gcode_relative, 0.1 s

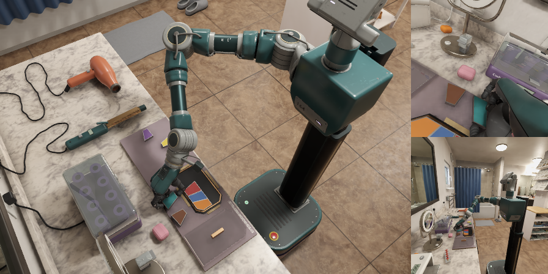R 568 -75 15, -1 28 -96, 100 6 1, 35, tips 15 13 111, 15 81 112, 6 44 74, -10 40 66, -22 39 59. Base. Camera 743 355 1047, -33 -46 -82, -82 57 1

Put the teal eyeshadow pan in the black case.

G4 P0
